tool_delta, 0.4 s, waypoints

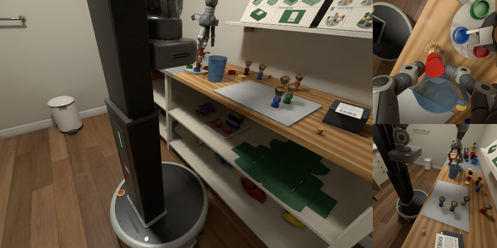R 106 173 1157, -13 99 0, 42 6 91, 33, tips 0 -29 176, 30 115 164, 0 26 178, -30 115 164. Base. Camera 1226, 2 55 84, 100 -3 0

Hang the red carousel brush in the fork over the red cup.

R456651515497509470485t500502499i500500500m500498499r500501500 B500500500
